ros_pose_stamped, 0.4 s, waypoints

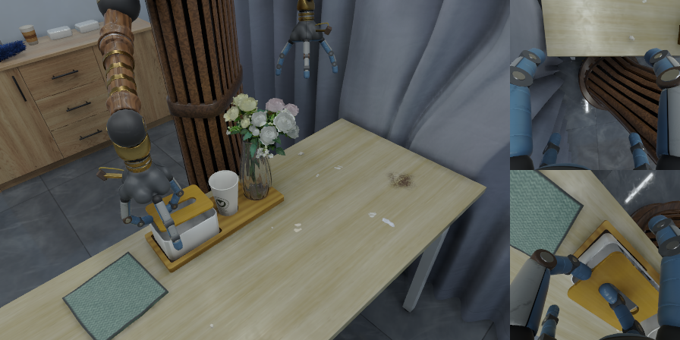R -86 -565 129, 0 0 -100, 64 77 0, 25, tips 0 -21 162, 115 0 177, 0 24 163, -115 0 177. L 223 190 223, 6 -29 -96, 10 -95 29, 195, tips 0 110 179, 110 0 179, 0 -110 179, -110 0 179. Base. Camera 351 -1127 806, -21 75 -63, 97 22 -6
right_pose: {position: {x: -0.0855, y: -0.5649, z: 0.1294}, orientation: {x: -0.342, y: -0.940, z: 0.000, w: 0.000}}
right_gripper: {position: 0.0251}
right_thumb: {thumb_x: 0.0000, thumb_y: -0.0211, thumb_z: 0.1619}
right_index: {index_x: 0.1152, index_y: 0.0001, index_z: 0.1770}
right_middle: {middle_x: 0.0000, middle_y: 0.0236, middle_z: 0.1632}
right_ring: {ring_x: -0.1154, ring_y: 0.0000, ring_z: 0.1772}
left_pose: {position: {x: 0.2230, y: 0.1902, z: 0.2232}, orientation: {x: 0.987, y: 0.057, z: 0.024, w: 0.146}}
left_gripper: {position: 0.1954}
left_thumb: {thumb_x: 0.0000, thumb_y: 0.1098, thumb_z: 0.1788}
left_index: {index_x: 0.1098, index_y: 0.0000, index_z: 0.1788}
left_middle: {middle_x: 0.0000, middle_y: -0.1098, middle_z: 0.1788}
left_ring: {ring_x: -0.1098, ring_y: 0.0000, ring_z: 0.1788}
base: {forward: 0.0000, left: 0.0000, turn_left: 0.000}

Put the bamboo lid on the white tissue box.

right_pose: {position: {x: -0.0863, y: -0.5659, z: 0.1250}, orientation: {x: -0.338, y: -0.941, z: 0.001, w: 0.004}}
right_gripper: {position: 0.0102}
right_thumb: {thumb_x: 0.0000, thumb_y: -0.0151, thumb_z: 0.1579}
right_index: {index_x: 0.1151, index_y: 0.0001, index_z: 0.1770}
right_middle: {middle_x: 0.0000, middle_y: 0.0076, middle_z: 0.1512}
right_ring: {ring_x: -0.1151, ring_y: 0.0000, ring_z: 0.1774}
left_pose: {position: {x: 0.2230, y: 0.1892, z: 0.2234}, orientation: {x: 0.987, y: 0.057, z: 0.024, w: 0.146}}
base: {forward: 0.0000, left: -0.0002, turn_left: 0.000}
